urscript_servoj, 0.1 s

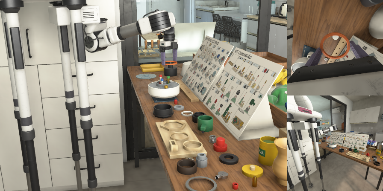R joints 56 106 -90 116 -76 83 128, 675 24 133, 0 0 -100, 93 36 0, 90. Torso joints 611. Base. Camera -273 -1662 527, 40 87 -29, 90 -43 -3
servoj([0.9774, 1.8442, -1.5663, 2.0286, -1.3201, 1.4524, 2.2423])
rq_move(45)
set_torso([0.611])
set_base([0.000, 0.000, 0.0000])

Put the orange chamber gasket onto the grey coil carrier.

servoj([1.1521, 1.8525, -1.5346, 2.1354, -1.3023, 1.4525, 2.2118])
rq_move(69)
set_base([0.000, 0.000, -0.0001])
